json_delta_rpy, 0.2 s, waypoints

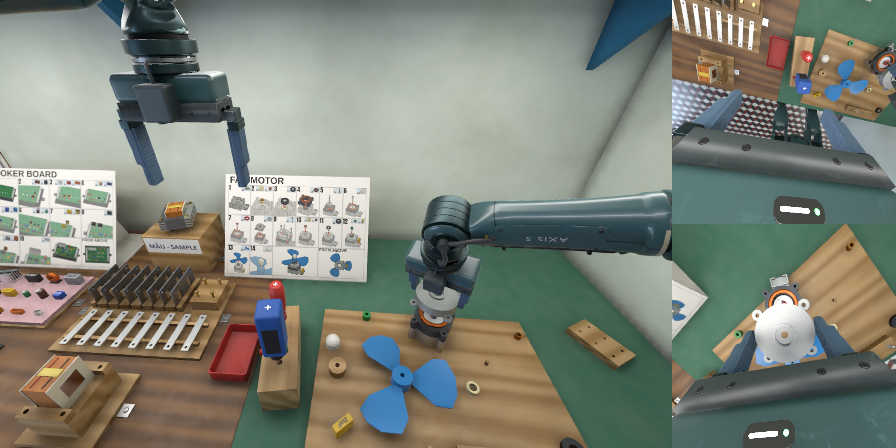R 517 -173 182, 29 -19 -94, -51 -86 2, 79. L 459 205 440, 0 0 -100, 0 -100 0, 110. Base. Camera 118 5 587, 84 4 -54, 5 -100 0

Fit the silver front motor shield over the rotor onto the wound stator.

{"right": {"position": {"x": 9.3, "y": -5.5, "z": -0.3}, "rotation": {"roll": 0.0, "pitch": 0.0, "yaw": -0.4}, "grip": 0.64}, "left": {"position": {"x": 0.0, "y": -0.1, "z": 0.1}}}
